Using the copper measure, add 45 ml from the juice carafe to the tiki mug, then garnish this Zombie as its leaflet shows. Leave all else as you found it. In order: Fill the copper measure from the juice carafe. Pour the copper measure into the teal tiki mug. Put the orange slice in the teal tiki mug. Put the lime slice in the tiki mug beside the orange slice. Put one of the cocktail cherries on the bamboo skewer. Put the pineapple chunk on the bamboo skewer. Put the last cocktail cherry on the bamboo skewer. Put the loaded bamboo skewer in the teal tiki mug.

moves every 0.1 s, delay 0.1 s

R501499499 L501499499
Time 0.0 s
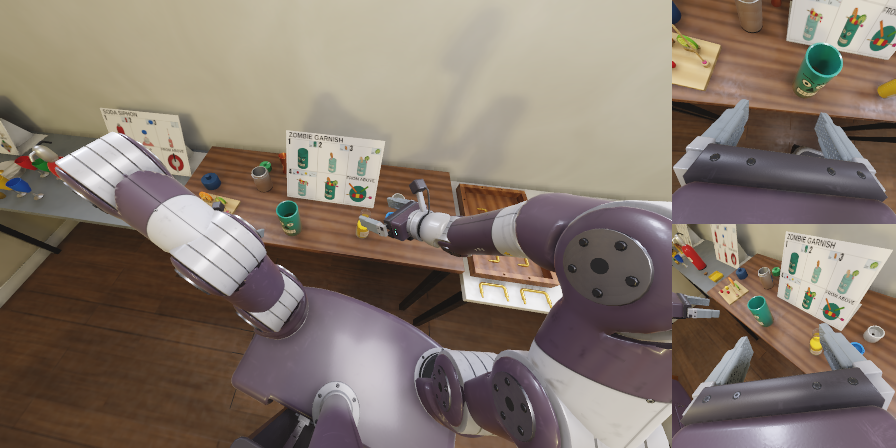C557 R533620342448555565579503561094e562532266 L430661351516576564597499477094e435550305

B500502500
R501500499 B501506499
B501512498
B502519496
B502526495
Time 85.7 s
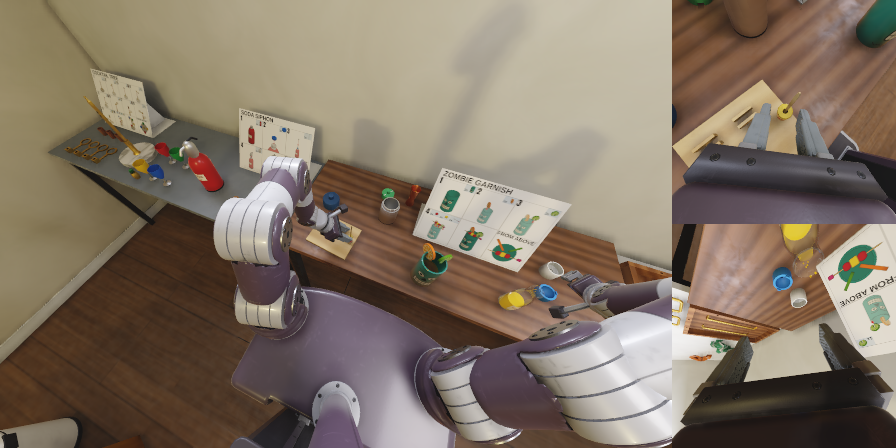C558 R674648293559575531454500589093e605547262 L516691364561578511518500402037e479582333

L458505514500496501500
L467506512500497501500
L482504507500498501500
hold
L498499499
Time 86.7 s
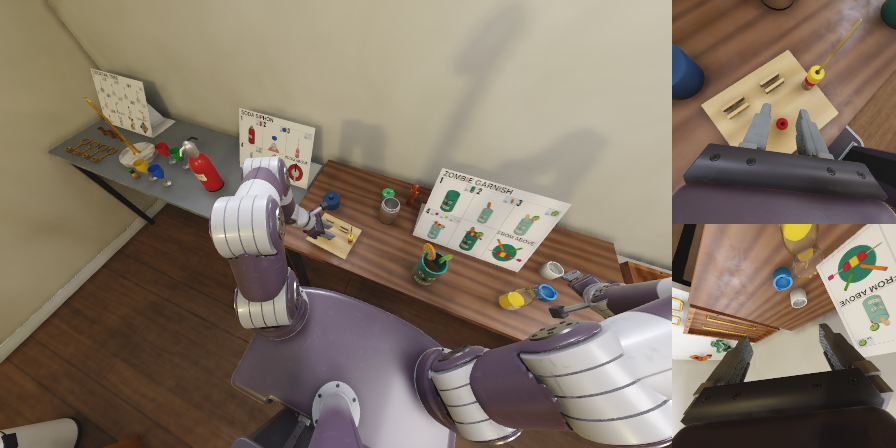C557 R674648293559574531454500589093e605547262 L501695369560579515524500403037e468584337

L501518497
L500515498
L499511499
L499506499
hold
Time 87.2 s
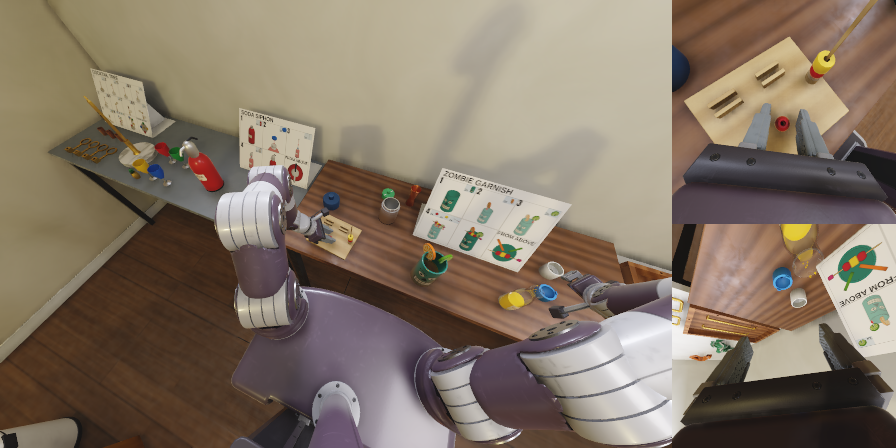C558 R674648293559574531454500589093e605547262 L501703368560579515524500403037e468592338

hold
L499499499500500500497
hold
L499499500500500500497
hold
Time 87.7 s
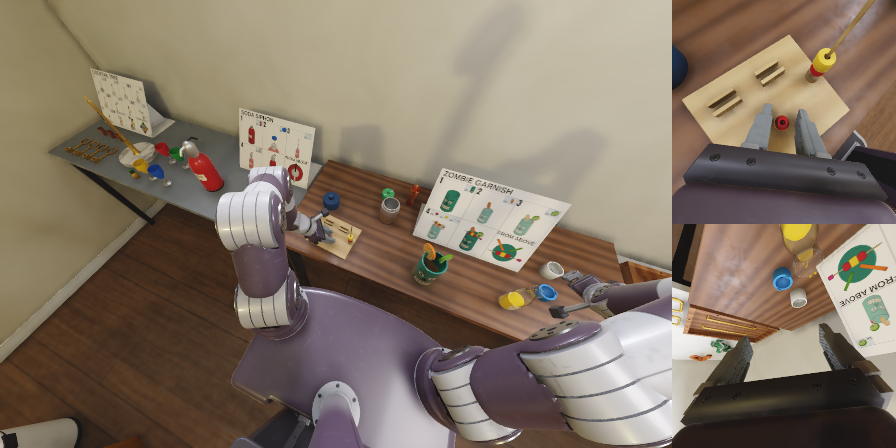C558 R674648293559574531454500589093e605547262 L501703368560579515524500403031e468592338

L500499499500500500497
hold
L500499499500500500497
hold
L499499500500500500497
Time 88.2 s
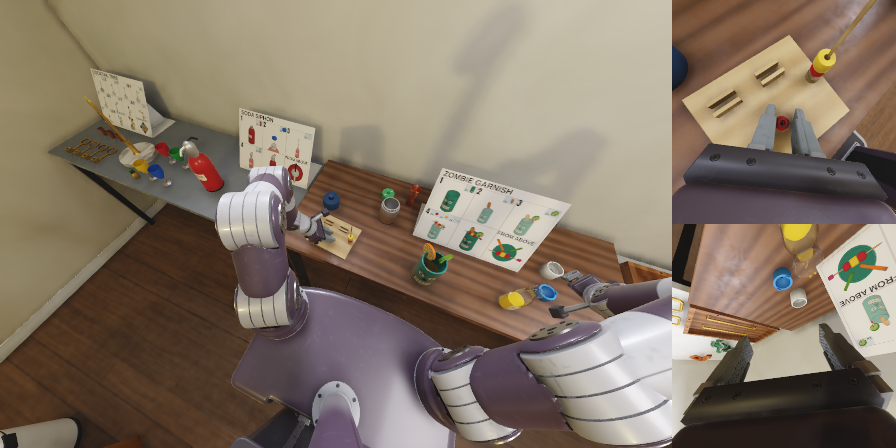C558 R674648293559574531454500589093e605547262 L501703368559579515524500403025e468592338

hold
L499500499500499499497
hold
L499500499500500500500
L499500499500501501497
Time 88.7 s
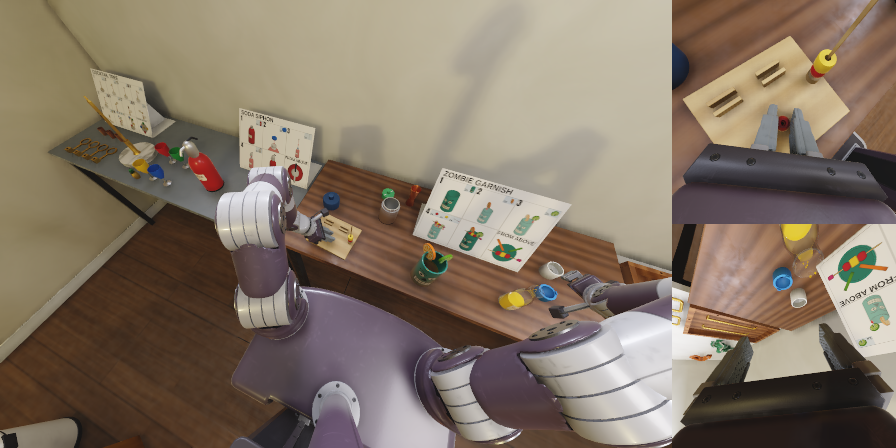C558 R674648293559574531454500589093e605547262 L501703369560579515524500403021e468592338

L500500499500500500500
hold
hold
L500488499
L501476499
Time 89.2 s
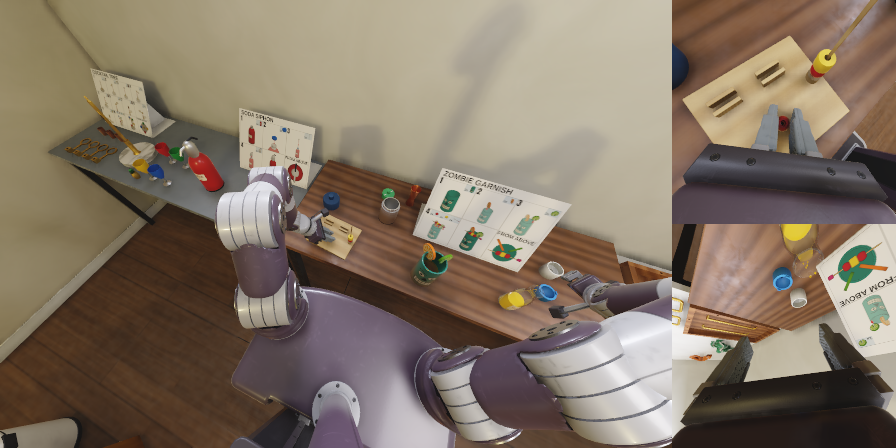C558 R674648293559574530454500589093e605547262 L501703368560579515524500403020e468592338

L504464498
L508457496
L512453495
L516454494
L521461492
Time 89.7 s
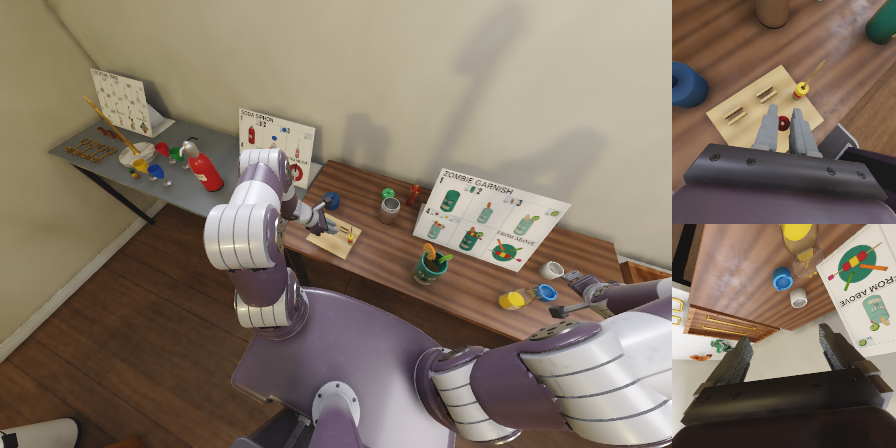C557 R674648293559574530454500589093e605547262 L505683367559579516525500403020e470575332

L525467491
L525475491
L520483492
L511491494
L504496497
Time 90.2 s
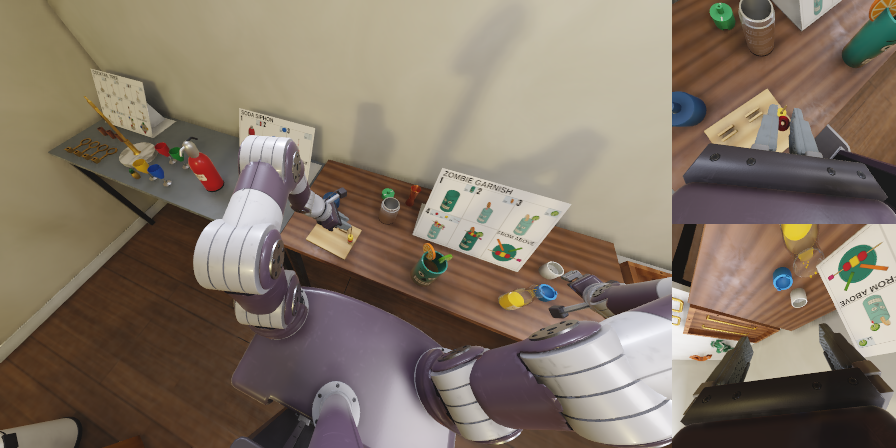C557 R674648293559575530454500589093e605547262 L517669363559579515524500403020e477563324

hold
L499499500
hold
L501499500
L504499500
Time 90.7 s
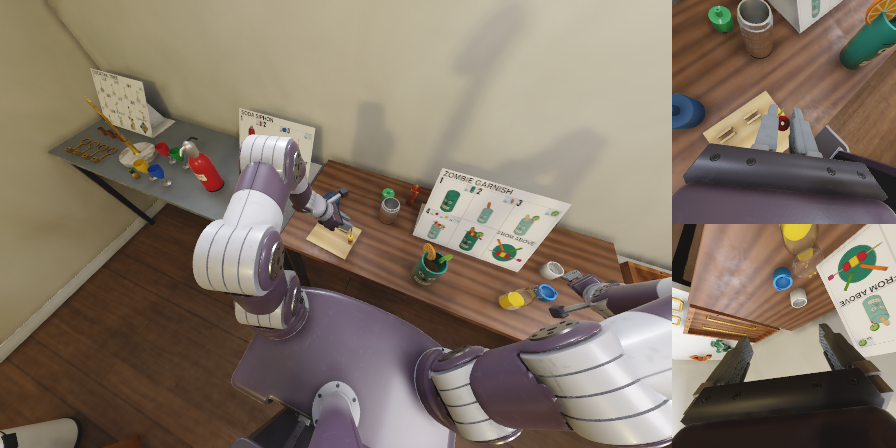C558 R674648293559574530454500589093e605547262 L517669363560579515524500403020e478562324

L505499500
L505499500
L504499501
L504499501
L505499501
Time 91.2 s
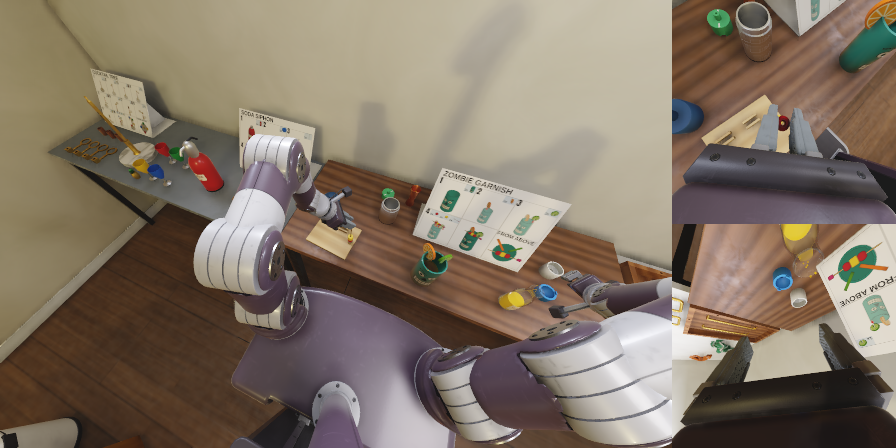C557 R674648293559575530454500589093e605547262 L520669364560579515524500403020e479562324

L505499501
L505499501
L504499501
L503501500
L501504500
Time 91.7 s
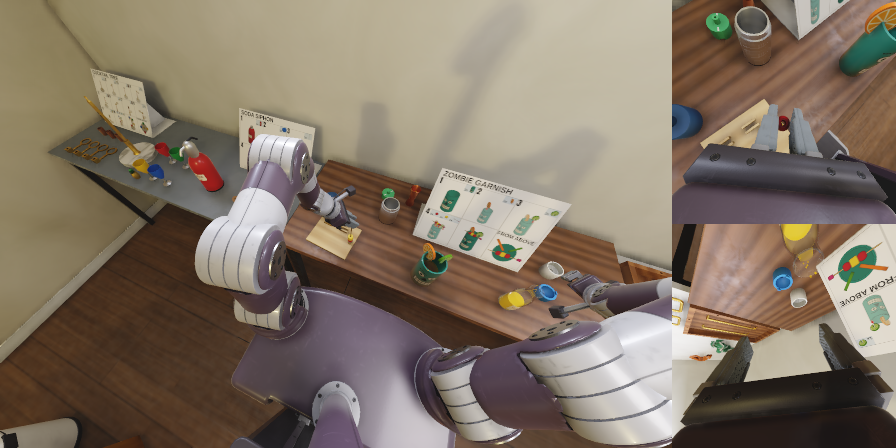C557 R674648293559574531454500589093e605547262 L523669364560579515524500403020e481562324

L499505499
L498505499
L499505499
L499505499501500501500
L499503499
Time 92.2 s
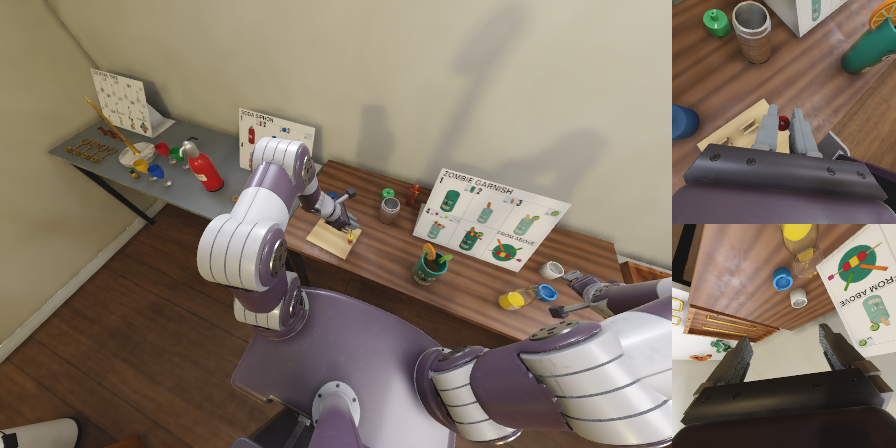C557 R674648293559574531454500589093e605547262 L524672364560579515524500403020e482565325

hold
hold
L499509500
L499520500
L499528499
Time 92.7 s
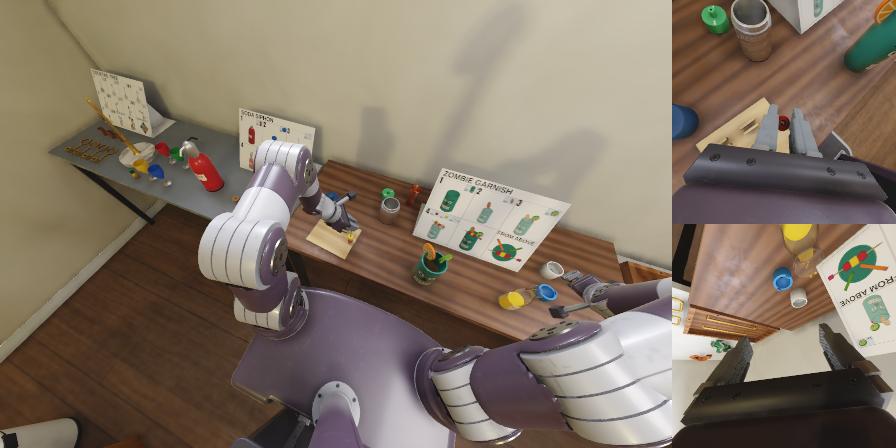C557 R674648293559574531454500589093e605547262 L524675365559579515524501403020e482567326

L498530499
L498527499
L499520499500500500514
L499510498
L499503499
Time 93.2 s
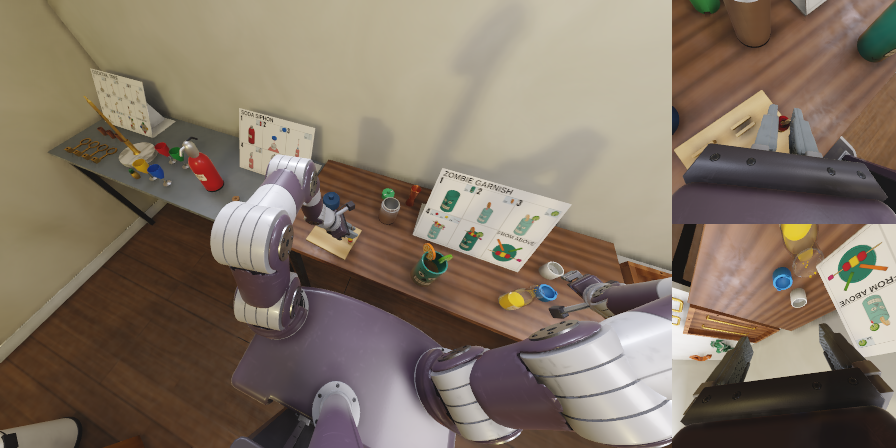C558 R674648293559574531454500589093e605547262 L524689364559579514524500403020e483578330

hold
hold
hold
hold
hold
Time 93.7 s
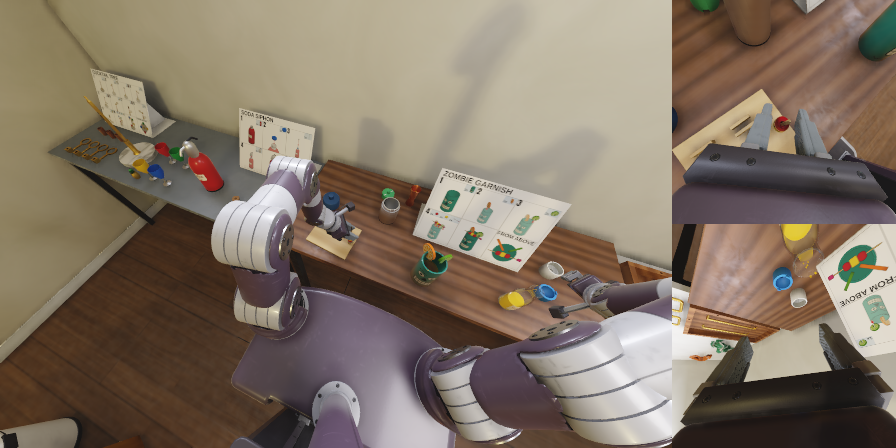C557 R674648293559574531454500589093e605547262 L523689364559579515524500403034e483579331

L489493497500500499500
L481485495501501497497
L480476496502505489500
L484471497503509480500
L488472499503509477500
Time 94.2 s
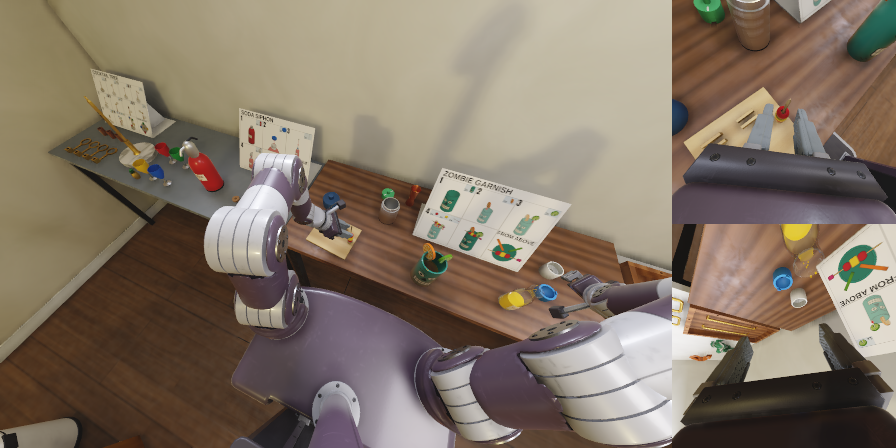C557 R674648293559575531454500589093e605547262 L517682363567572514520501402031e477576330

L492477499503508480500
L496486499502506488500
hold
hold
hold
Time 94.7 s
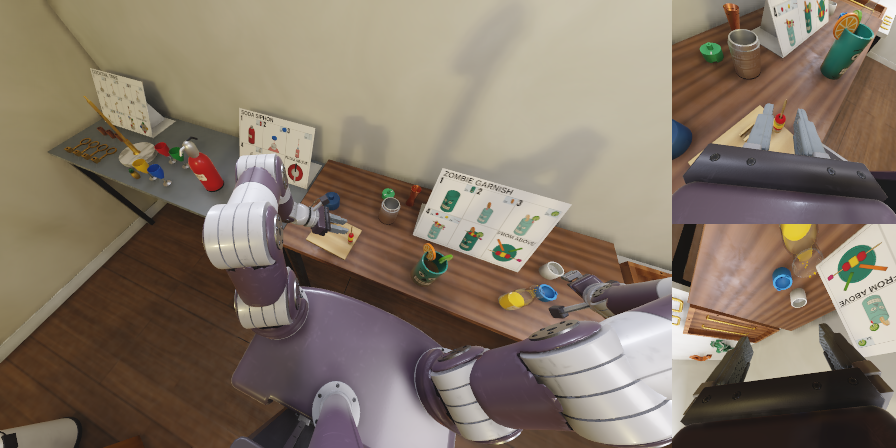C558 R674648293559574530454500589093e605547262 L515674363583555508510501400031e468579332

hold
hold
L502502500500499499497
L506505500
L509507500
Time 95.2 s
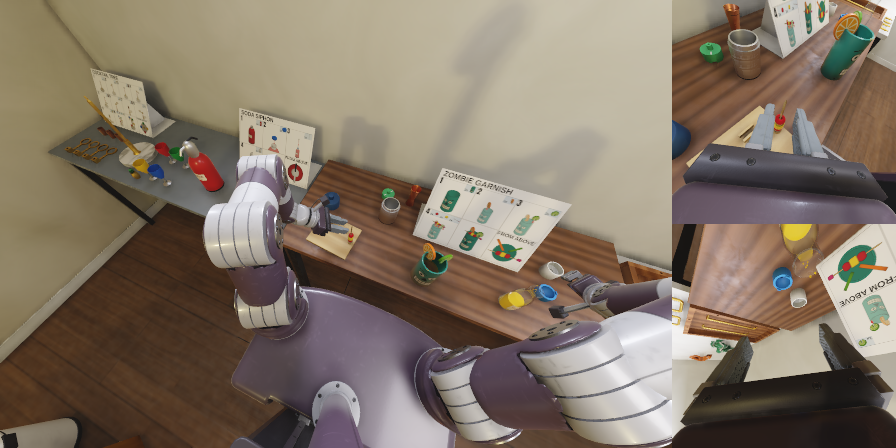C557 R674648293559574530454500589093e605547262 L515675363584554509510500401028e468579333

L510507501499500500500
L509506500
L506504500500499500500
L503502500
hold
